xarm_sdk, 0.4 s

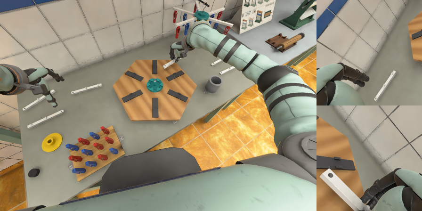R 601 -203 129, 0 0 -100, 89 46 0, 10, tips 12 27 104, 18 49 105, 3 50 105. L 396 254 250, 0 0 -100, -100 0 0, 81, tips 13 10 103, 18 -89 104, 3 -90 105. Base. Camera 107 -13 588, 46 -11 -88, -19 -98 2
right.set_servo_cartesian([600.9, -203.5, 128.7, 180.0, 0.3, 117.4])
right.set_gripper_position(104)
right.move_thumb(12.5, 27.4, 104.0)
right.move_index(18.0, 49.3, 105.2)
right.move_middle(3.3, 50.4, 105.0)
left.set_servo_cartesian([395.9, 253.7, 250.0, 179.9, 0.0, -90.0])
left.set_gripper_position(850)
left.move_thumb(12.7, 10.4, 103.3)
left.move_index(17.8, -89.1, 104.2)
left.move_middle(3.4, -89.6, 105.2)
base.move(0.0, 0.0, 0.0)

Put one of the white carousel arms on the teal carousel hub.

right.set_servo_cartesian([595.6, -167.2, 128.0, 179.9, 0.2, 134.5])
right.set_gripper_position(0)
right.move_thumb(13.7, 37.7, 100.9)
right.move_index(17.0, 42.4, 102.6)
right.move_middle(3.5, 48.3, 103.7)
left.set_servo_cartesian([395.9, 253.9, 249.9, 180.0, 0.0, -90.0])
